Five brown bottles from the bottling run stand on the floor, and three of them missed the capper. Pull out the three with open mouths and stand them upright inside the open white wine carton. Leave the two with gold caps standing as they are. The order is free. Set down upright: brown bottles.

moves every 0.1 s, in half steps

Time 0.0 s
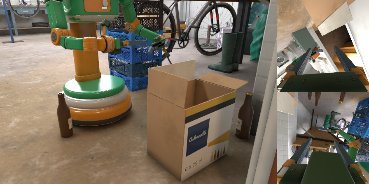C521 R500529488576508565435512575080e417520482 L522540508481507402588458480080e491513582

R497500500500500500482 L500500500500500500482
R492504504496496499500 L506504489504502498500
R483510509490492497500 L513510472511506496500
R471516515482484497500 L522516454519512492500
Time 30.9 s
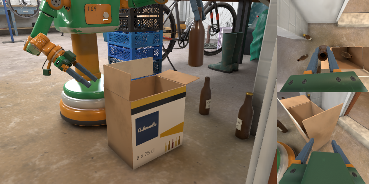C521 R456559439576564491488500401063e383530487 L559505464523593471421500439025e529475522

L433492476499540502500
L434504478499540502500
L433518479500540500500
L433530482500538500500
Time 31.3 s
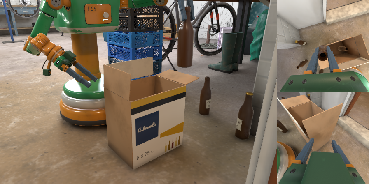C521 R456559439576564491488500401063e383530487 L546506459514593465407500464025e528478522

L435544486502538501500
L436556489502540501500
L440564490502538501500
L443570492502534501500e500542507
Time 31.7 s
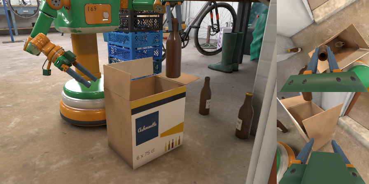C521 R456559439576564491488500401063e383530487 L533517456504593463400500490025e529487522

L448578493500532503500e499544512
L448584496500532503500
L450592497502530501500
L450596497502528501500
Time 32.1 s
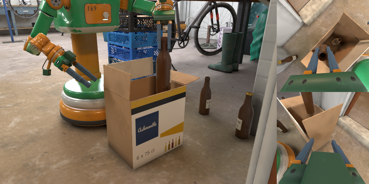C521 R456559439576564491488500401063e383529487 L523535454496593463401500512025e528497524

L452602496502526501500
L454602498502524501500
R500498500 L458602499502520501500
L460604500500518503500
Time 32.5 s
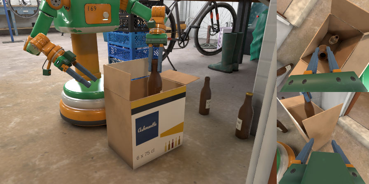C521 R456559439576564491488500401063e383529487 L514554453490593464404501528025e524507525

L464606501502516501500
L466606502503514500500
L469602501503510500500
L474596501502508501500
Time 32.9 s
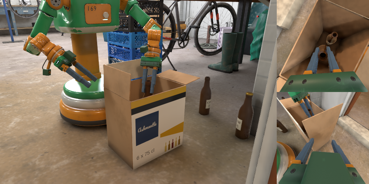C521 R456559439576564491488500401063e383529487 L507576452486592464408500538025e516515524

L480584503
L486568505503500500500
L492548504
L495534504503498500500
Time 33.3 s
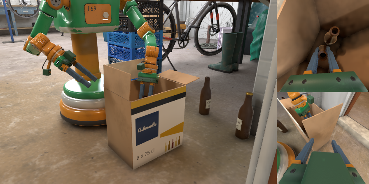C521 R456559439576564491488500401063e383529487 L504594452484592465409500541025e509519520

L498516503
hold
hold
L499498502500500500500
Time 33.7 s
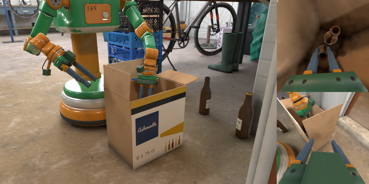C521 R456559439576564491488500401063e383529487 L503595452485593466409500540025e507518519

hold
hold
R499498502
L499496502
hold
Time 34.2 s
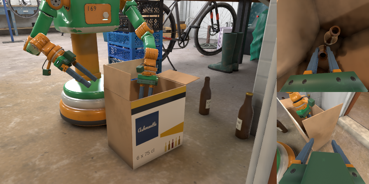C521 R456559439576564491488500401063e383529487 L503595452485593466409500540025e507519519

hold
L502496501
L502496501500500500538
L500498500
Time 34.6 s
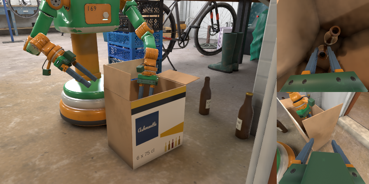C521 R456559439576564491488500401063e383529487 L503595452485593466409500540031e507518519

hold
hold
hold
L498490496500496503500
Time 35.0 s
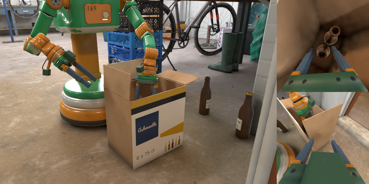C521 R456559439576564491488500401063e383529487 L503595452485593466408500540063e507518519

L494472488504492505500
L501448486506486509500
L511424488509478512500
L530412500510472513500
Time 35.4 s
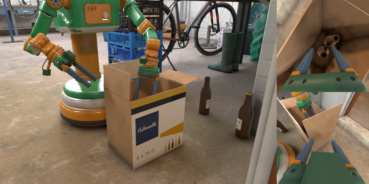C521 R456559439576564491488500401063e383529487 L505583449483593468404492528063e510515517

L549412515512468514500
L564422528512464511500
L572430537511462508500
L579440545511460506500
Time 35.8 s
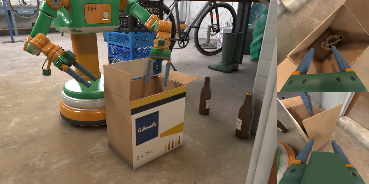C521 R456559439576564491488500401063e383529487 L518567455484594471401484502063e519510521

L582450550509460504500
L588456557509460502500
L588464559507462500500
L587472561508460499500
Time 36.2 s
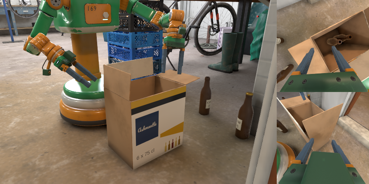C521 R456559439576564491488500401063e383529487 L533559464490596473404483478063e527506530

L586480563507460498500
L586486563506460495500
L586490565505460494500e521482541
L585492567506460492500
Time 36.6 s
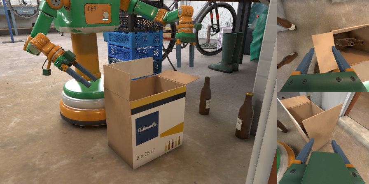C521 R456559439576564491488500401063e383529487 L553555479501597475416487448063e531503538

L585494570504460491500
L581498572504460491500
L580500576504460491500
L578500579504460491500
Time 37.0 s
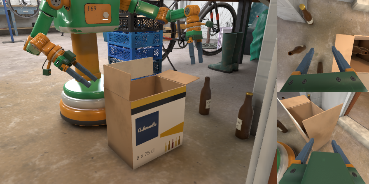C521 R456559439576564491488500401063e383529487 L570555493512597480433493426063e534501546

L577500581503460490500
L575500587503460490500
L572498590503460490500
L568496592502460491500
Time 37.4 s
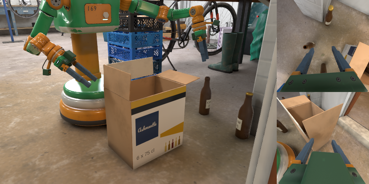C521 R456559439576564491488500401063e383529487 L585555511523596486456498410063e534499554

L566496595500460490500
L558494592500462490500
L550492586500466490500
L538492572502472491500
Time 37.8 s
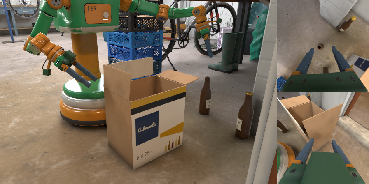C521 R456559439576564491488500401063e383529487 L596554529531595493480499402063e534497560

L529494555500478493500
L518496536501486496500
hold
hold
